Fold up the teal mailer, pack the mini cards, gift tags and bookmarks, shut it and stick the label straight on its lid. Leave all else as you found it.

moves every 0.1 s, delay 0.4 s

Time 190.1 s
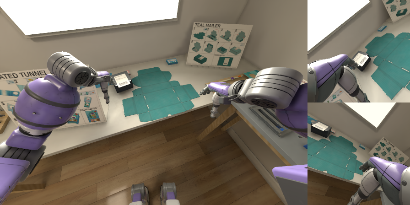C553 R558591316500600500492500600096t515488623i521606624m504606625r487607622e623552250 L448593335500600500507500400096t515512623i521394624m504394625r488393622e407582261

hold
B500499501
B500495503
B499491505
B499486508
B498481511
B498477513
B498473515
B498470517
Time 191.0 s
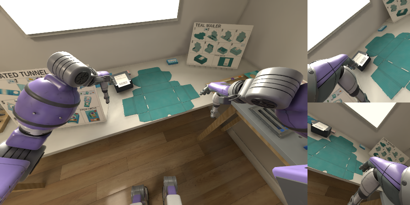C553 R558591316500600500492500600096t515488623i521606624m504606625r487607622e623552249 L448593335500600500507500400096t515512623i521394624m504394625r488393622e408582261

B498467520
B498465521
B498463522
B498462522
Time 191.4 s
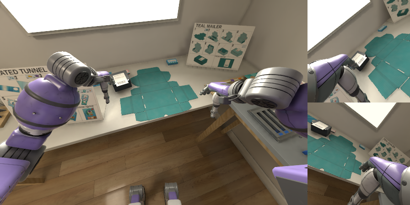C553 R558591316500600500492500600096t515488623i521606624m504606625r487607622e623552250 L448593335500600500507500400096t515512623i521394624m504394625r488393622e407582261

B498461523
B497461523
B497461522
B498463521
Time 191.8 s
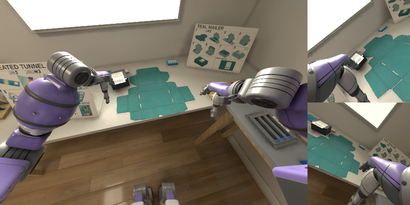C553 R558591316500600500492500600096t515488623i521606624m504606625r487607622e623552250 L448593335500600500507500400096t515512623i521394624m504394625r488393622e407582261

B498465520
B498469519
B498472517
B498475515
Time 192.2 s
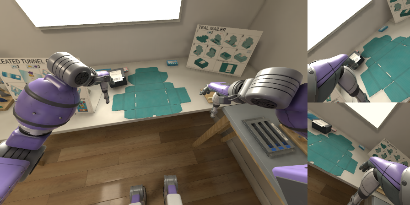C553 R558591316500600500492500600096t515488623i521606624m504606625r487607622e623552250 L448593335500600500507500400096t515512623i521394624m504394625r488393622e407582261

B498478513
B499482510
B499486508
B499492505
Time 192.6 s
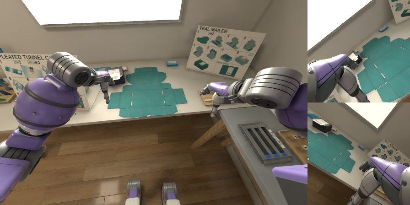C553 R558591316500600500492500600096t515488623i521606624m504606625r487607622e623552250 L448593335500600500507500400096t515512623i521394624m504394625r488393622e407582261

B500497502
hold
hold
hold
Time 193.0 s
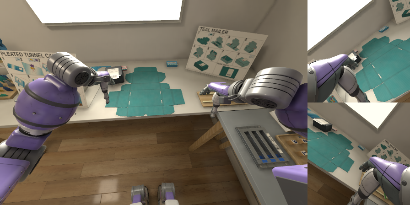C553 R558591316500600500492500600096t515488623i521606624m504606625r487607622e623552250 L448593335500600500507500400096t515512623i521394624m504394625r488393622e407582261

hold
hold
hold
hold
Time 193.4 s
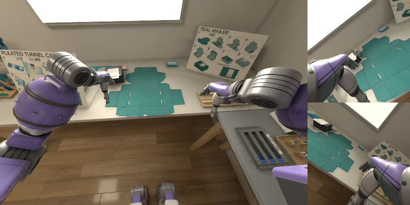C553 R558591316500600500492500600096t515488623i521606624m504606625r487607622e623552249 L448593335500600500507500400096t515512623i521394624m504394625r488393622e407582261

R500500502
R499501506500500501500
R498503512500500502500e497505506
R496505518499499503500e495506511
R494505525499499504500e492509516
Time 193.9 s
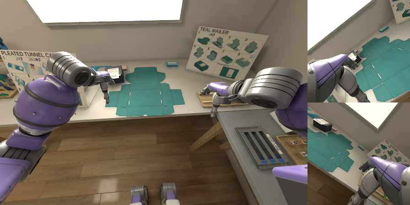C553 R558591316500600500492500600096t515488623i521606624m504606625r487607622e623552250 L448593335500600500507500400096t515512623i521394624m504394625r488393622e407582261

R490506531500498505500e490511520
R487505535500497505500e487510525
R484504539500496504500e485508529
R482502541501495503500e483504533
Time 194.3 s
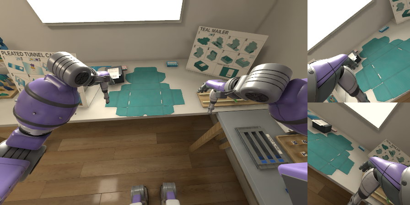C553 R557593322497600499492501600096t515488623i521606624m504606625r487607622e621555252 L448593335500600500507500400096t515512623i521394624m504394625r488393622e407582261

R479500543502494501500e481500535
R479497542503493500500e480496535
R479493541504493499500e480490534
R481492538504494498500e480487532
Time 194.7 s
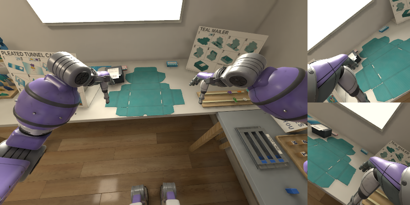C553 R551595338491600498487501599096t515488623i521606624m504606625r487607622e616559263 L448593335500600500507500400096t515512623i521394624m504394625r488393622e407582261

R483489535504494496500e481484529
R487489530504495496500e484485524
R490489525504496496500e487486519
R494491518503498497500e490489513
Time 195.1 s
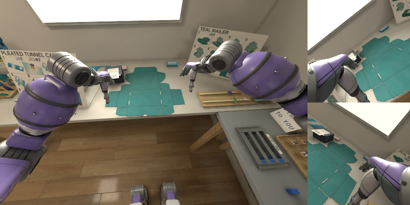C553 R542593355491600501477497597096t515488623i521606624m504606625r487607622e607557278 L448593335500600500507500400096t515512623i521394624m504394625r488393622e407582261

R496493511502499498500e494492507
R498497505
hold
hold
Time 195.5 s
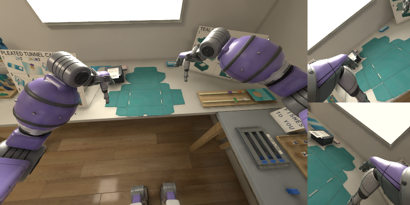C553 R537588367497600505470494595096t515488623i521606624m504606625r487607622e600551289 L448593334500600500507500400096t515512623i521394624m504394625r488393622e407582261

hold
R500507504t500504501i500497501m500496500r500496500 L497505506
R500515509t500509501i500491501m500491500r500491500 L494512513499500500500
R499527517t500511501i500489501m500488500r500488500 L489523522498501500500
R499535524t500513500i500488500m500488500r500488500 L485529529497501500500
